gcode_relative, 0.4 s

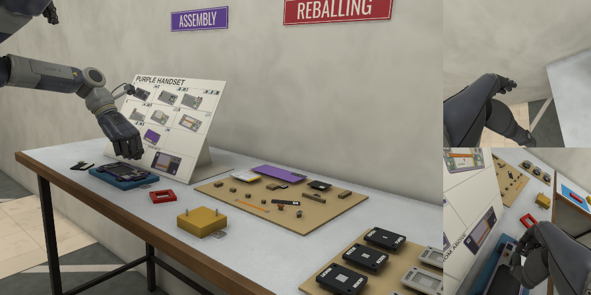R 326 -201 55, 17 -6 -98, -34 -94 0, 0, tips 18 38 106, 19 56 108, 6 43 75, -10 40 66, -21 39 60. L 493 279 445, 0 0 -100, -100 0 0, 96, tips 15 12 123, 21 -106 124, 4 -106 125, -13 -107 122, -28 -104 102. Base. Camera -424 -785 335, 89 38 -25, 40 -92 1

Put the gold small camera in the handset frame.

T1 G91 G1 X6.5 Y-8.1 Z-1.9 A-2.4 B-5.8 C0.1 S7.4
T1 M100 (thumb) 0.1 -9.1 1.0
T1 M100 (index) -0.8 9.2 0.0
